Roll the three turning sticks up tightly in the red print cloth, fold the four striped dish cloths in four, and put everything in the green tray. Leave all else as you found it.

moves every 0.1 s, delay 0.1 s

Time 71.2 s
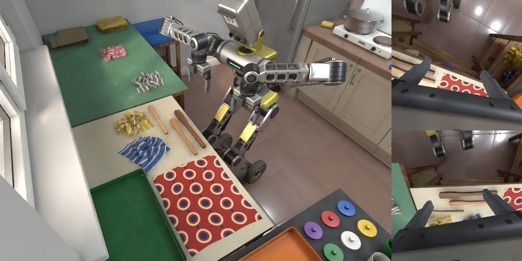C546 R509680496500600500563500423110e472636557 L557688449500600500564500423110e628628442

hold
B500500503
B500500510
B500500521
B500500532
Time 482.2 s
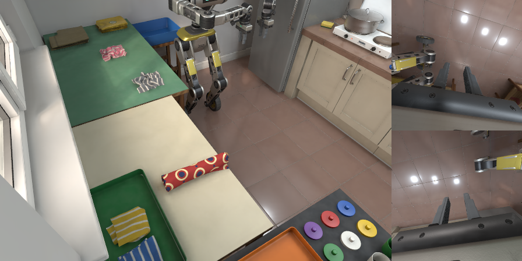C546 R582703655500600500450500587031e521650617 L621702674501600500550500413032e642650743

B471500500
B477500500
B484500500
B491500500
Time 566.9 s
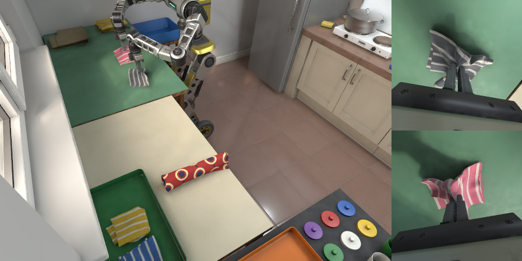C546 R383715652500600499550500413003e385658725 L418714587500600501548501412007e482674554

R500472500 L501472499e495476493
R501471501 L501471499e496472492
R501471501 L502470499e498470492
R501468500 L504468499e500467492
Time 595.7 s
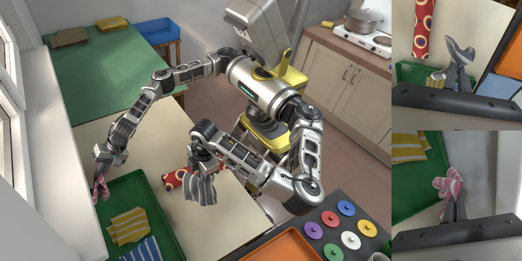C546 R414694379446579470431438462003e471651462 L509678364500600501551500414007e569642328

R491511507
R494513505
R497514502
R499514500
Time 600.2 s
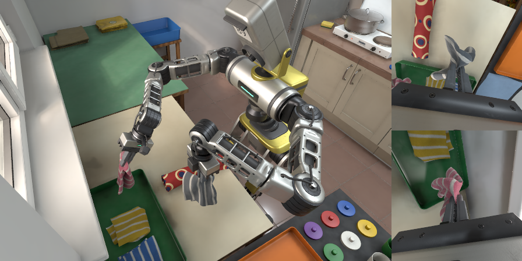C546 R440691391448580471430440461003e466650479 L509678364500600501551500414007e569642328

R526499529
R523501525
R520503520
R519507517
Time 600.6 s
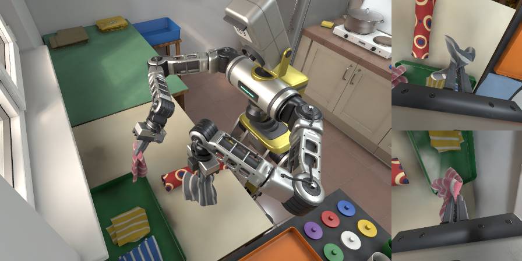C546 R450691401448580471430441461003e464650488 L509678364500600501551500414007e569642328

R518510515e501516509
R514513512e502523508
R509514508e503523505
R504514504e504522503
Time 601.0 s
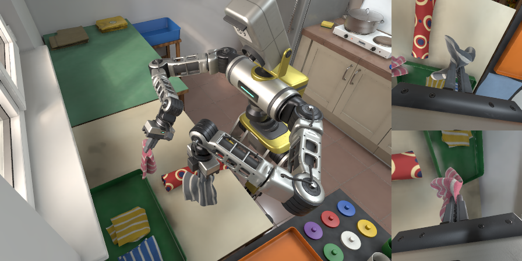C546 R456695407448581471430441461003e465658492 L509678364500600501551500414007e569642328

R501514502e505522501
R500515500e506523499
R499516499e506522500
R498515498e507521498
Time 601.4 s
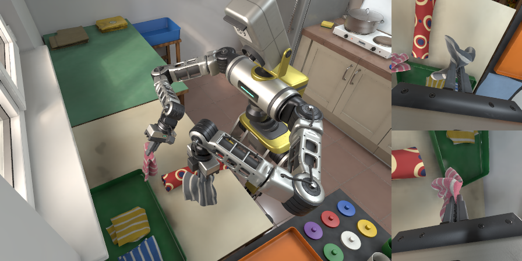C546 R457702407448581471430441461003e467667492 L509679364500600501551500414007e569642328

R496514495e507520497
R493514491e508519493
R489514487e508517490
R487512486e506511488
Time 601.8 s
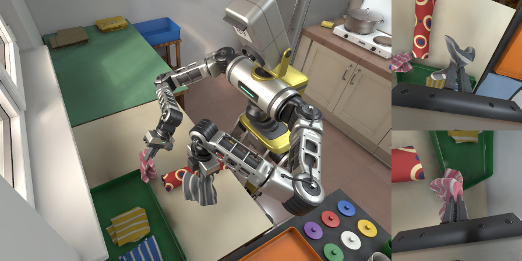C546 R454708403449581471430441461003e471675489 L509678364500600500551500414007e569642328

R488511486
R491508488
R493505492
R496502496
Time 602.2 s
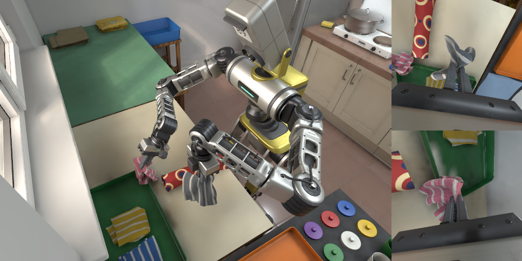C546 R449712398448581471430441460003e472677485 L509678364500600500551500414007e569642328

hold
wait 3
R499501499
R497502496500501499500
R495504493
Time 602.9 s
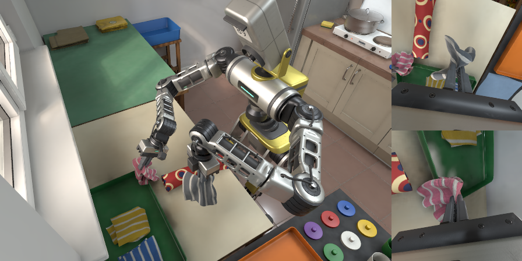C546 R449712398448581471430441461003e472677485 L509678364500600500551500414007e569642328

R493504491
R491506489
R489506487500500500500
R488507486
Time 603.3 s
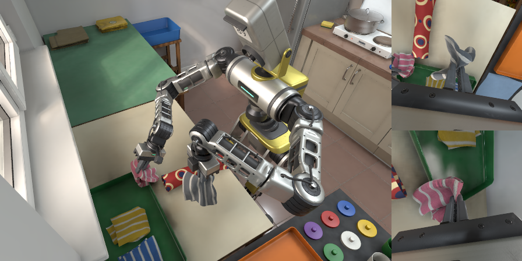C546 R445714394449581472429442461003e473677480 L509678364500600500551500414007e569642328

R488507486
R488507486500500500500
R488506486e502495485
R489506488500500499500
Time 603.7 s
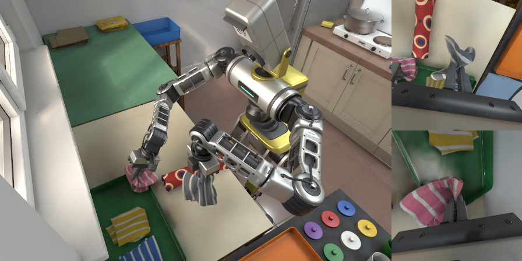C546 R440717388449582472429442461003e474677474 L509678364500600500551500414007e569642328

R491506488
R491506489500500499500
R491505488501500499500
R491505488
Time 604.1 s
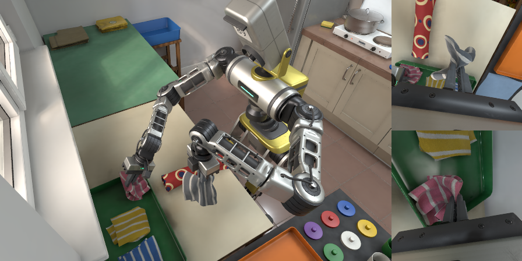C546 R436720383451582473428443460003e476675468 L509678364500600500551500414007e569642328

R491505489
R491505490500500499500
R491505489
R491505489501500499500
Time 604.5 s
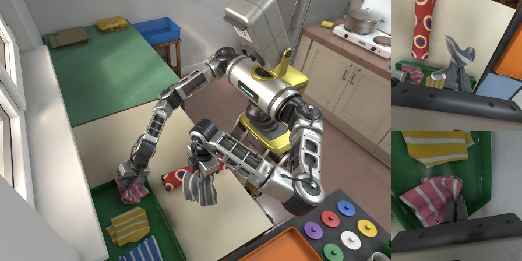C546 R432722378452583473427445460003e478674461 L509678364500600500551500414007e569642328

R490504489
R489504489
R488504489
R488503489500500499500
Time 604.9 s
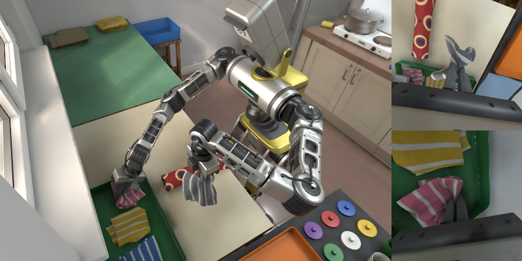C546 R427724373452584474427446459003e482671452 L509678364500600500551500414007e569642328

R490503490
R492503493
R494502496
hold
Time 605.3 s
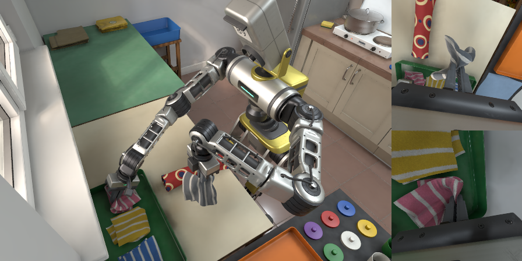C546 R423725370453585474426447459003e489665442 L509678364500600500551500414007e569642328

hold
hold
hold
hold
R500499500501500499527e510491488
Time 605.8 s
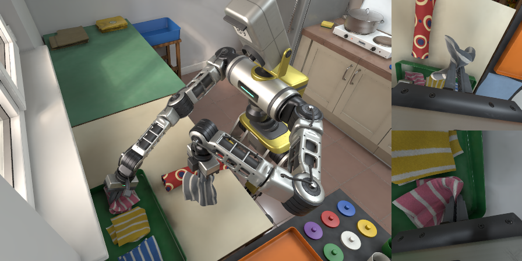C546 R423726369453584474426446459003e490665441 L509678364500600501551500414007e569642328

R499498499e513487485
R500497498500500500500e501497499
R500497500499500501500e486510515
R500498502e487508515
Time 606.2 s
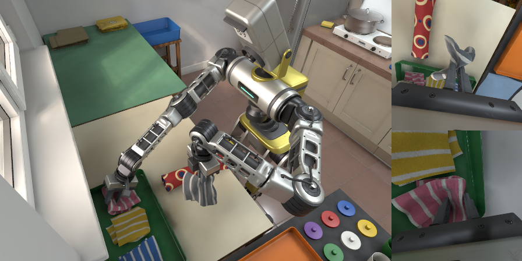C546 R422724369453585474426447459030e490664440 L509678364500600501552500414007e569642328

R498498500499500501500e496503505
R496498497499500503500e503498496
R493497495498500504500e507494493
R491495495497500505500e507494492
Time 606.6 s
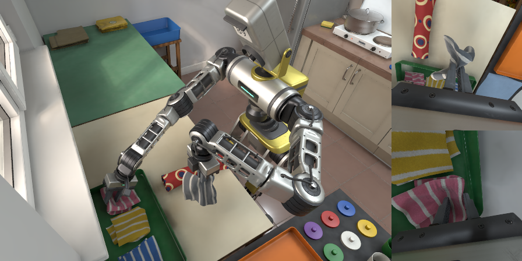C546 R421724369451583473428444460030e490664440 L509678364500600501551500414007e569642328

R490493495497500506500e506496494
R493491495497500504500e504496496
R494487496498500503500e499496499
R497483499500500501500
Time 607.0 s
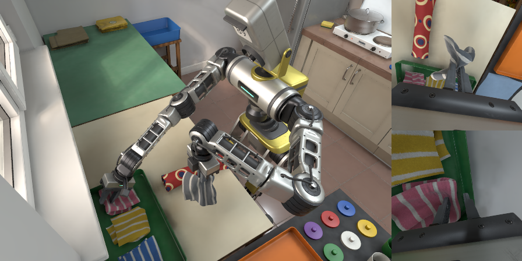C546 R418720366446578470432438462030e492662438 L509678364500600501551500414007e569642328

R500480503501500499500
R505481508502500496500
R510483511503500495500
R515481515503500494500
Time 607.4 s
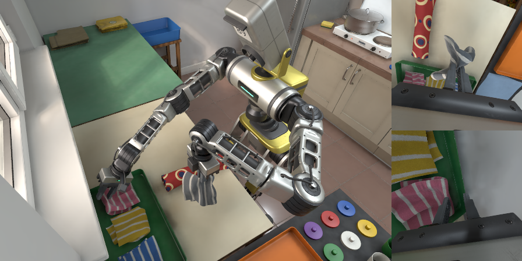C546 R419712368448580471430440461030e483662448 L509678364500600501551500414007e569642328

R518479519503500494500
R516480519503500495500
R512485514503500495500
R507492506502500496500
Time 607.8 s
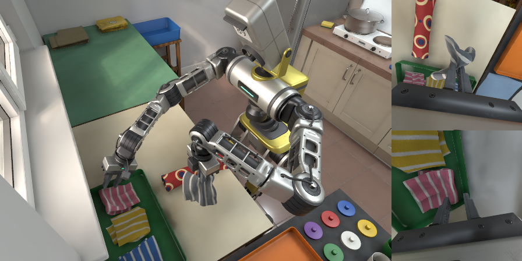C546 R426704376454585475426447459030e476663457 L509678364500600501551500414007e569642328

hold
hold
R500500500
hold
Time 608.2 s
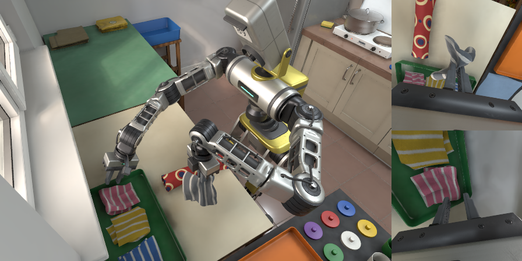C546 R427703377456587476424450458030e476662457 L509678364500600501551500414007e569642328

R500500500501499501503
R500501500503493503500
R500501499506487505506e497495502
R500501500507484506500
R499500499507484506500
